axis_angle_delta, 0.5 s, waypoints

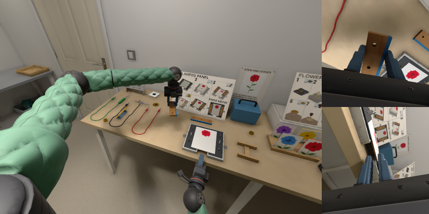R 617 30 25, 100 6 -1, 1 0 100, 12. L 851 290 151, 0 0 -100, 43 -90 0, 41. Base. Head 25 35. Camera 140 42 662, 74 34 -58, 42 -91 0

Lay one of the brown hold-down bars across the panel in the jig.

right position: 0.0 0.0 0.0
left position: -3.9 -17.2 -4.1; rotation: -0.01 0.00 -1.00 22.1; gripper: 3.0
base: 0.0 0.0 0.0
